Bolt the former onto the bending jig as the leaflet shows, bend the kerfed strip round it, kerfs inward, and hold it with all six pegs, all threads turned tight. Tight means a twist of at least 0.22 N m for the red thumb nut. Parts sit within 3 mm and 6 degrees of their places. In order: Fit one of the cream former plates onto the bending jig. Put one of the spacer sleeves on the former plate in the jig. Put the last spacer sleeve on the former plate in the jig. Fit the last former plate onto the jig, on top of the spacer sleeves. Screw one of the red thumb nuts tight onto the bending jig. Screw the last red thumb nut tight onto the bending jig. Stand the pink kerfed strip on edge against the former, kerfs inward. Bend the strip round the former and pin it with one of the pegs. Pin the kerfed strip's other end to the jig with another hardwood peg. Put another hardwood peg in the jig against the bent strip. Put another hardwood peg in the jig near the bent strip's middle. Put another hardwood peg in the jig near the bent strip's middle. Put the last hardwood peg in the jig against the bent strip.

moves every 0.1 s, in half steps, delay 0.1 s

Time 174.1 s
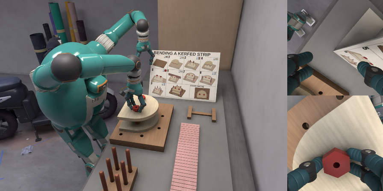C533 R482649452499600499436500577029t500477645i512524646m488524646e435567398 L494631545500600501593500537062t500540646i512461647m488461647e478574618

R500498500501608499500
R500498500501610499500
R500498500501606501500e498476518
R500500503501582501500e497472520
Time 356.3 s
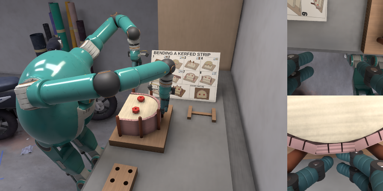C533 R515655455494600502523499597003t500489645i512509646m488509647e463587404 L481638529500600501476501403060t500539645i512462646m488462647e451574598

hold
hold
L497498500
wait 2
L499500501
Ri500500501
R499500501t500492500i500510501m500509500
R507500499t500483500i500521500m500518500
R513492499t500479500i500523499m500519500
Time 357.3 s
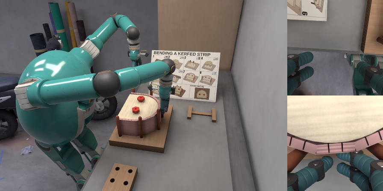C533 R516655455494600502523499597006t500487645i512511647m488511647e463587404 L481637530500600501476501403060t500539645i512462646m488462647e451574598

R517478498i500526498m500516500
R514458498i500510500
R507438499t500497500i500501501
R499422501i500496501
